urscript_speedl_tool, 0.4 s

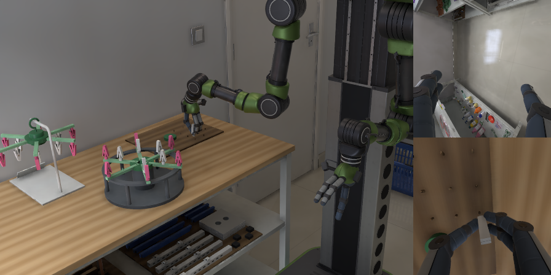R -103 902 2088, 7 100 -7, 69 -10 -72, 6, tips 0 -11 144, 12 11 146, -12 12 146. L 326 831 1301, -50 71 -50, 51 71 49, 126, tips 0 75 145, 12 -74 147, -12 -74 147. Base. Camera 955, -2 41 91, 100 5 0

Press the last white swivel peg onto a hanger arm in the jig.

speedl(in_tool([-0.199, 0.078, -0.109, 0.00, 0.00, 0.00]), a=5) # right
rq_move(255) # right
set_thumb([0.000, 0.003, 0.000]) # right
set_index([0.000, -0.002, 0.000]) # right
set_middle([0.000, -0.003, 0.000]) # right
speedl(in_tool([0.000, 0.000, 0.000, 0.00, 0.00, 0.00]), a=5) # left
rq_move(0) # left
set_thumb([0.000, 0.000, 0.000]) # left
set_index([0.000, 0.000, 0.000]) # left
set_middle([0.000, 0.000, 0.000]) # left
set_base([0.000, 0.000, 0.000])
